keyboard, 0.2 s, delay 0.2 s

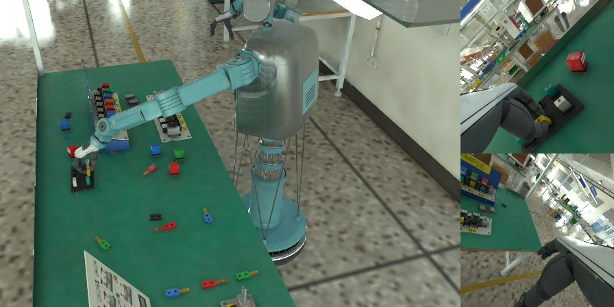R -14 917 2276, 0 100 0, -89 0 46, 96, tips 15 -11 123, 21 104 124, 4 105 125. L -537 1163 1464, -1 100 0, 96 1 27, 8, tips 15 -33 123, 21 -56 125, 4 -57 125. Base. Camera 1993, 2 59 81, 100 -3 0

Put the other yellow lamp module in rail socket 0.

L> d8 r19 w7 x8 index 0 1 0 middle 0 1 0
